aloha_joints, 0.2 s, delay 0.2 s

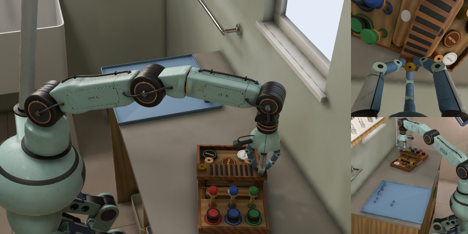R joints 36 54 29 6 89 -99, 535 -394 106, -1 0 -100, 45 89 -1, 20, tips 0 -17 147, 16 8 146, -16 10 146. Torso joints 164. Base. Camera -55 -1416 1189, 24 75 -61, 95 -30 0
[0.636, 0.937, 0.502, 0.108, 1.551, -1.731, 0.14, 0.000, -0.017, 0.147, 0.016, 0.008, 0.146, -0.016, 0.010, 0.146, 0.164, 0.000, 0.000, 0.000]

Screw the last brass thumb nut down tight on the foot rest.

[0.637, 0.939, 0.497, 0.110, 1.552, -0.890, 0.04, 0.000, -0.008, 0.143, 0.004, 0.004, 0.141, -0.007, 0.003, 0.141, 0.164, 0.000, 0.000, 0.000]
